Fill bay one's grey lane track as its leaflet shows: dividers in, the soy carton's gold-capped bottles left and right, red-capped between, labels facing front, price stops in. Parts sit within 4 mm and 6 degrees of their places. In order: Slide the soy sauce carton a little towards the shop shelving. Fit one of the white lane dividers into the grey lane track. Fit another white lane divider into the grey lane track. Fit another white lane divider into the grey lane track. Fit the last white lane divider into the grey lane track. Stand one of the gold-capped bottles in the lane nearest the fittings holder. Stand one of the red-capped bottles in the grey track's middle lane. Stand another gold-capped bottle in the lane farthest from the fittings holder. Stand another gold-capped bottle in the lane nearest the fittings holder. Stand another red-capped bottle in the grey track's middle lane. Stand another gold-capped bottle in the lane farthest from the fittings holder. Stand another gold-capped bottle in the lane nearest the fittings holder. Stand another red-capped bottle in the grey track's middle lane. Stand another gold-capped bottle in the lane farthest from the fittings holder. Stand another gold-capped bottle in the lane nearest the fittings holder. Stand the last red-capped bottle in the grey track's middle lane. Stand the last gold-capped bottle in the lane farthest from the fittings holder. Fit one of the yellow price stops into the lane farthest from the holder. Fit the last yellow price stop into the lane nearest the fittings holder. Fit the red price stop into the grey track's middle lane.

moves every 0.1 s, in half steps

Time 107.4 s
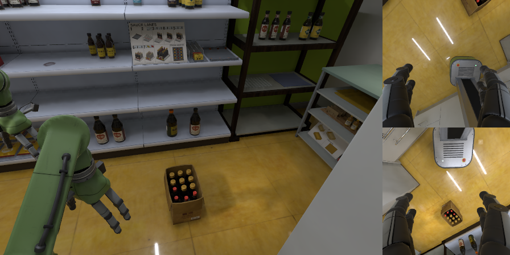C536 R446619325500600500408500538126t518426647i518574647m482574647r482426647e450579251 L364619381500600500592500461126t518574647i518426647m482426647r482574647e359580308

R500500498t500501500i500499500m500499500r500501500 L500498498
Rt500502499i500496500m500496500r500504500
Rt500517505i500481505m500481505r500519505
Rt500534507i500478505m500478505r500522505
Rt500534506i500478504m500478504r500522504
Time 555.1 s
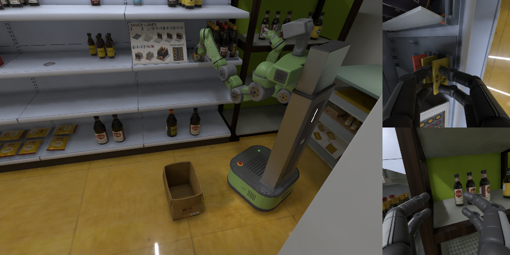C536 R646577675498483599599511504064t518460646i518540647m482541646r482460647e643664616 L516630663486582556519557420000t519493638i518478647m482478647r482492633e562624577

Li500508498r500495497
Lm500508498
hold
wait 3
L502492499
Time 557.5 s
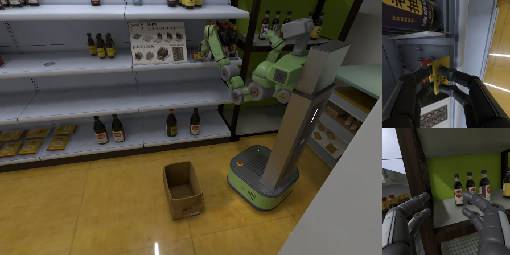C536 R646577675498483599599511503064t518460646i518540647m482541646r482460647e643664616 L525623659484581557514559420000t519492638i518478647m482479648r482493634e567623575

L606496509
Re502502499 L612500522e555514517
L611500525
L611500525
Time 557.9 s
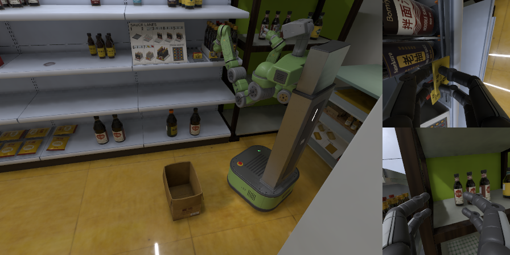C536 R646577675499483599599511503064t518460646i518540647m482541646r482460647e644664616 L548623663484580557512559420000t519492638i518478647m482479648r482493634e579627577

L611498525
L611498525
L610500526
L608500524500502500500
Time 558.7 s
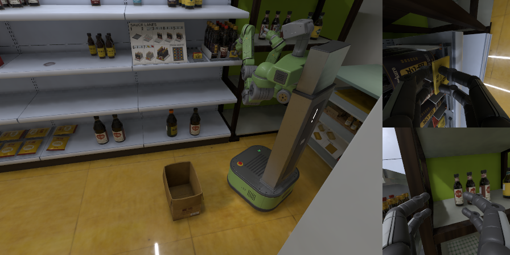C536 R646577675499483599599511503064t518460646i518540647m482541646r482460647e643664617 L587623674482581556510558419000t519492638i518478647m482479648r482493634e602626584

L506504523499500508500
L497502513
hold
hold
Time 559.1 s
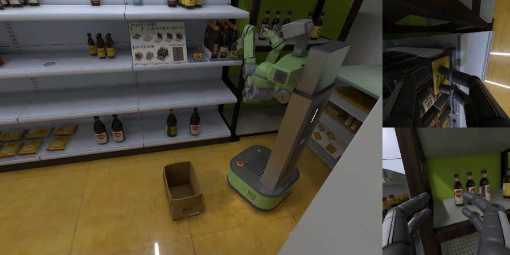C536 R646577675498483599599511503064t518460646i518540647m482541646r482460647e643664616 L589625679479581555508558419000t519492638i518478647m482479648r482493634e603625587

hold
hold
L500498497497500500500
L499498498492498499500
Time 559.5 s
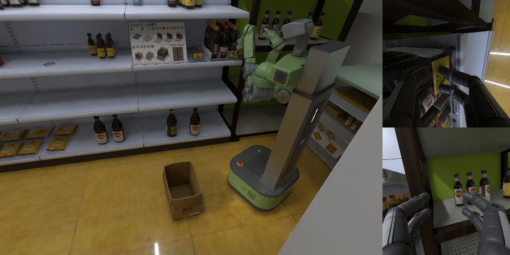C536 R646577675498483599599511503064t518460646i518540647m482541646r482460647e643664617 L589625679479581554508557418000t519492638i518478647m482479648r482493634e603625587

L499502498
L500508497497498500500
L499508496
L499506496
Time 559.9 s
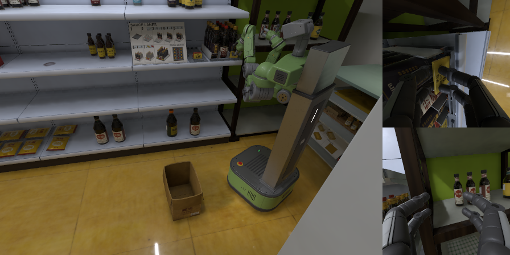C536 R646577675498483599599511503064t518460646i518540647m482541646r482460647e643664617 L589626679478583552509554417000t519492638i518478647m482479648r482493634e603623587

hold
L500500497
hold
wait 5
L497498497
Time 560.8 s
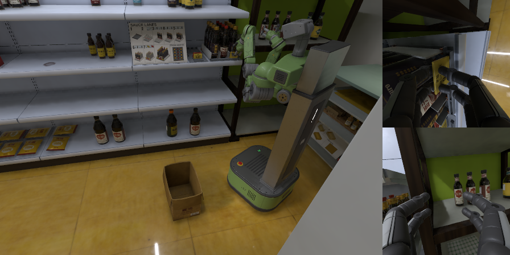C536 R646577675498483599599511503064t518460646i518540647m482541646r482460647e643664617 L589627679478583552509554417000t519492638i518478647m482479648r482493634e603624587

hold
hold
hold
L503498497499500498500
L509498498
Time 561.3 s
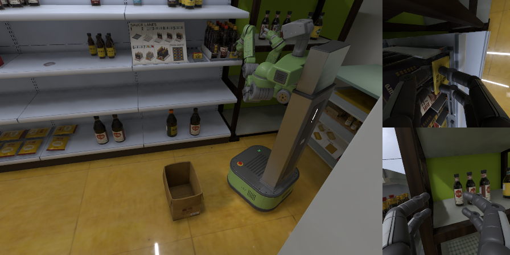C536 R646577675498483599599511503064t518460646i518540647m482541646r482460647e643664617 L589627679479583551510554416000t519492638i518478647m482479648r482493634e603624587

L513498500
L513500500
L504502499501500494500
L500506497503500487500
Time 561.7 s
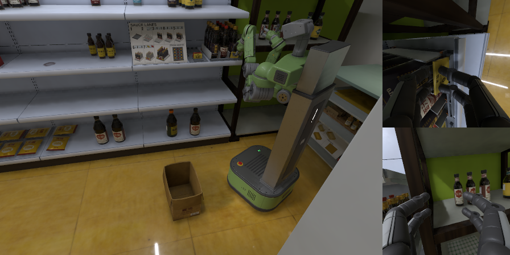C536 R646577675498483599599511504064t518460646i518540647m482541646r482460647e643664617 L590627679481584551511554416000t518492638i518478647m482478648r482493634e603623587

L497510497503500487500
L497510497502500490500
L497510497
L497508497i500504498m500503498
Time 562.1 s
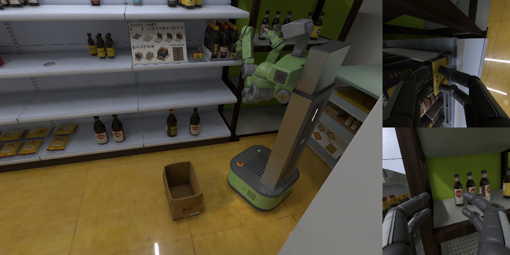C536 R646577675498483599599511504064t518460646i518540647m482541646r482460647e643664617 L590629679485584552515554417000t519492638i518478648m482479648r482493635e601625586

Li500505498
Li500506498m500504498
Li500508498m500507498
Lm500508498
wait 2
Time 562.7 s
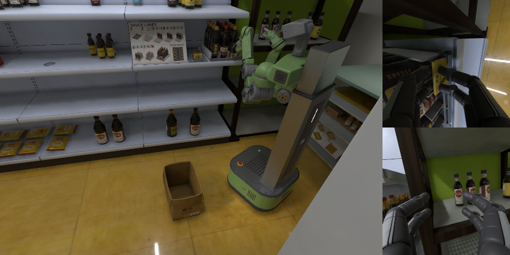C536 R646577675498483599599511503064t518460646i518540647m482541646r482460647e643664617 L590630679485584552515554417000t519492638i518477647m482478647r482493634e601625586

Lt500514508i500497500m500495500r500507504
Li500495500
Lt500514507m500496499r500507504
Lt500512505i500497500m500497500r500507504
